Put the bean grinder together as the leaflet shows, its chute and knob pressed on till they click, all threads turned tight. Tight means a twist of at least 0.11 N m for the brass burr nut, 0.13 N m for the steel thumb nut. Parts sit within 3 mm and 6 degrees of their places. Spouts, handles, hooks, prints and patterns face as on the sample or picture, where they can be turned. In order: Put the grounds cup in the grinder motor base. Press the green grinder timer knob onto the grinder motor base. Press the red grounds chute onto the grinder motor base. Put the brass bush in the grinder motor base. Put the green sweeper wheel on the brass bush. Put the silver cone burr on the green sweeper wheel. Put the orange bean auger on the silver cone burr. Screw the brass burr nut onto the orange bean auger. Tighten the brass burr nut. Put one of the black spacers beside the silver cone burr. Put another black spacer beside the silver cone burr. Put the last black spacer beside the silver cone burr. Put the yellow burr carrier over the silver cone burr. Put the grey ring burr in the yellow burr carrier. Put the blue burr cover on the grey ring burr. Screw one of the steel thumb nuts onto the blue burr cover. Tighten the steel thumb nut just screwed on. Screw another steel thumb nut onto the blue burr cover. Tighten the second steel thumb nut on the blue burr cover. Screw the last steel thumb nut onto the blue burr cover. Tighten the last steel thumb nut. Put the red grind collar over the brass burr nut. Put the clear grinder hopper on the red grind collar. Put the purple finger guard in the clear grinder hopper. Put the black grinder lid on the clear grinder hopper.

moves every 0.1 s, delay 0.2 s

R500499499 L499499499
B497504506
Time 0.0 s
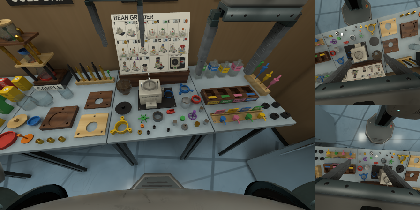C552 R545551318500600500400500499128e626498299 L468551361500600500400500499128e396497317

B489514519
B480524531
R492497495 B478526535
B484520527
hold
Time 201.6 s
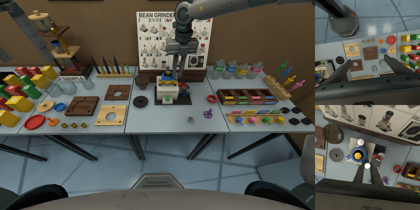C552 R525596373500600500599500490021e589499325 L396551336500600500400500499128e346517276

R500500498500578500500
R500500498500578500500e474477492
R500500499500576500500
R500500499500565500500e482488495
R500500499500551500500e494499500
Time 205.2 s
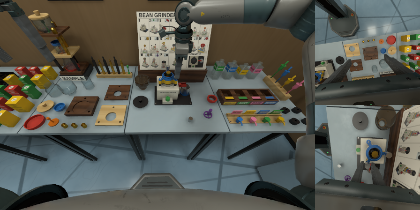C552 R525596373500600500488500599028e598520330 L396551336500600500400500499128e346517276

R501499499500425500500
R502500499500424500500e500513504
R501499499500424500500
R501499498500424500500
R501499498500424500500
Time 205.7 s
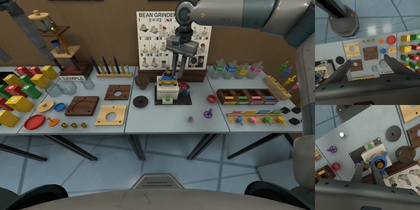C552 R525596373500600500408500540028e599525331 L396551336500600500400500499128e346516276

R501499499500431500500e498509503
R501500499500444499500
R501499499500461500488
R500499499500478500500
R501499499
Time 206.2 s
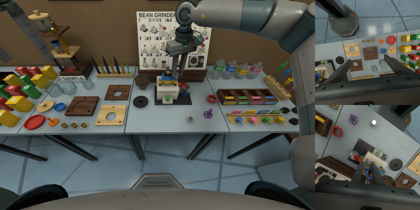C552 R525596373500600500411500454028e600528332 L396551336500600500400500499128e346517276

hold
R501499499500510500500
R501499499500529500493
R501499499500549500504
R501499499500563500500e498492499
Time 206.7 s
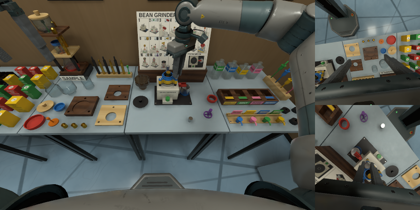C552 R525596373500600500420500440021e600529332 L396551336500600500400500499128e346517276

R500499499501571500500
R500499499501574500500
R501499499500575500500e497489498
R501499499500575500500
R501499499500575500500
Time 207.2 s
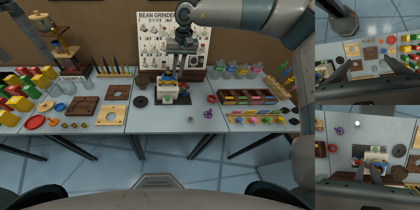C552 R525596373500600500401500517021e599526332 L396551336500600500400500499128e346517276

R501499499500576500500
R501499499500576500500e495487498
R501499499500577500500
R501499499500578500500
R501499499500579500500
